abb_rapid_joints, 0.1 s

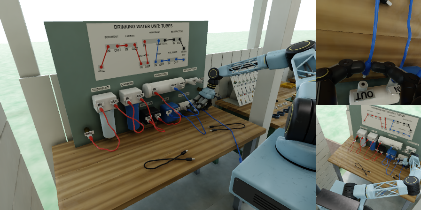R joints 74 74 67 88 -57 58 -86, 715 -369 79, 16 24 -96, 3 97 25, 9, tips 0 -18 157, 30 125 156, 0 14 159, -30 126 156. Torso joints 534. Base. Camera 8 627 636, 71 -58 -39, -64 -76 -3
MoveAbsJ [73.6,73.8,67.3,88.0,-56.8,58.4,-86.1], vmax, fine, tool0;
g_MoveTo 8.8;
Set_thumb [0.0,-18.0,156.7];
Set_index [30.3,125.3,156.4];
Set_middle [0.0,14.1,158.7];
Set_ring [-30.3,125.6,155.7];
Set_torso [534.4];
Set_base [0.0,0.0,0.0];

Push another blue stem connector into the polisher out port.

MoveAbsJ [73.7,73.7,67.3,88.2,-57.0,58.1,-86.0], vmax, fine, tool0;
g_MoveTo 0.0;
Set_thumb [0.0,-3.5,148.8];
Set_index [30.3,125.3,156.5];
Set_middle [0.0,-9.4,144.8];
Set_ring [-30.3,125.8,155.4];
